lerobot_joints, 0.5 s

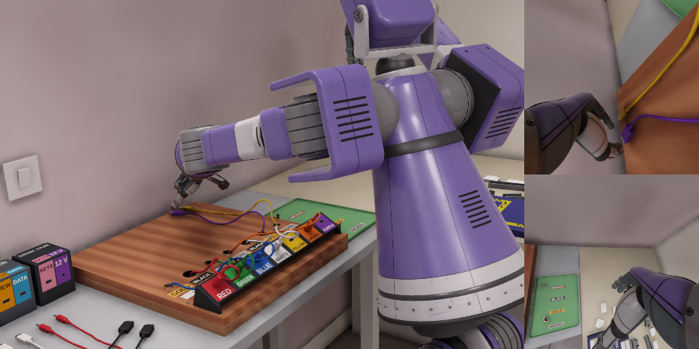R joints 135 27 -98 18 -87 105 -171, 562 -368 437, -44 18 -88, 83 -29 -47, 96, tips 15 -12 123, 21 106 124, 4 106 125, -13 107 122. L joints 92 15 -94 48 35 -37 10, 735 135 79, 41 49 -77, -77 64 0, 16, tips 15 -25 124, 15 -69 126, 6 -43 74, -10 -40 66. Torso joints 490. Base. Camera -771 824 645, 80 -52 -29, -55 -83 -5
{"right_j1.pos": 135.0, "right_j2.pos": 27.1, "right_j3.pos": -98.4, "right_j4.pos": 17.6, "right_j5.pos": -87.1, "right_j6.pos": 105.3, "right_j7.pos": -170.6, "right_grip.pos": 100, "right_thumb_x.pos": 15.0, "right_thumb_y.pos": -12.1, "right_thumb_z.pos": 123.0, "right_index_x.pos": 21.1, "right_index_y.pos": 105.7, "right_index_z.pos": 124.2, "right_middle_x.pos": 4.0, "right_middle_y.pos": 106.3, "right_middle_z.pos": 125.3, "right_ring_x.pos": -12.5, "right_ring_y.pos": 106.7, "right_ring_z.pos": 121.6, "left_j1.pos": 91.9, "left_j2.pos": 15.0, "left_j3.pos": -93.9, "left_j4.pos": 47.6, "left_j5.pos": 35.4, "left_j6.pos": -37.1, "left_j7.pos": 10.4, "left_grip.pos": 17, "left_thumb_x.pos": 15.3, "left_thumb_y.pos": -24.8, "left_thumb_z.pos": 124.5, "left_index_x.pos": 15.3, "left_index_y.pos": -69.2, "left_index_z.pos": 125.7, "left_middle_x.pos": 6.2, "left_middle_y.pos": -43.1, "left_middle_z.pos": 73.8, "left_ring_x.pos": -9.8, "left_ring_y.pos": -40.4, "left_ring_z.pos": 66.2, "t1.pos": 489.7, "forward.pos": 0.0, "left.pos": 0.0, "turn_left.pos": 0.0}

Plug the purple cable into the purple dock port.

{"right_j1.pos": 135.0, "right_j2.pos": 27.1, "right_j3.pos": -98.4, "right_j4.pos": 17.5, "right_j5.pos": -87.1, "right_j6.pos": 105.3, "right_j7.pos": -170.6, "right_grip.pos": 100, "right_thumb_x.pos": 14.9, "right_thumb_y.pos": -12.0, "right_thumb_z.pos": 123.1, "right_index_x.pos": 21.1, "right_index_y.pos": 105.6, "right_index_z.pos": 124.3, "right_middle_x.pos": 3.9, "right_middle_y.pos": 106.3, "right_middle_z.pos": 125.3, "right_ring_x.pos": -12.6, "right_ring_y.pos": 106.7, "right_ring_z.pos": 121.6, "left_j1.pos": 89.2, "left_j2.pos": 12.6, "left_j3.pos": -93.7, "left_j4.pos": 42.3, "left_j5.pos": 33.8, "left_j6.pos": -33.8, "left_j7.pos": 10.7, "left_grip.pos": 17, "left_thumb_x.pos": 15.4, "left_thumb_y.pos": -24.7, "left_thumb_z.pos": 124.4, "left_index_x.pos": 15.2, "left_index_y.pos": -69.2, "left_index_z.pos": 125.7, "left_middle_x.pos": 6.1, "left_middle_y.pos": -43.1, "left_middle_z.pos": 73.9, "left_ring_x.pos": -9.8, "left_ring_y.pos": -40.4, "left_ring_z.pos": 66.3, "t1.pos": 489.7, "forward.pos": 0.0, "left.pos": 0.0, "turn_left.pos": 0.0}
